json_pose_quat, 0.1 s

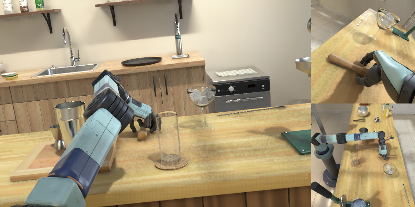R 191 780 21, -4 27 -96, 100 0 -4, 48, tips 15 15 125, 24 78 126, 7 78 126, -10 40 66, -22 39 59. Camera 288 -679 469, -3 97 -24, 99 0 -11
{"arm": {"position": [0.191, 0.780, 0.021], "rotation": [0.112, -0.704, -0.697, -0.083], "gripper": 0.048, "thumb": [0.015, 0.015, 0.125], "index": [0.024, 0.078, 0.126], "middle": [0.007, 0.078, 0.126], "ring": [-0.010, 0.040, 0.066], "little": [-0.022, 0.039, 0.059]}}

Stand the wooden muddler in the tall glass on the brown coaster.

{"arm": {"gripper": 0.040, "thumb": [0.015, 0.018, 0.125], "index": [0.024, 0.076, 0.126], "middle": [0.007, 0.076, 0.126], "ring": [-0.010, 0.040, 0.067], "little": [-0.021, 0.039, 0.059]}}
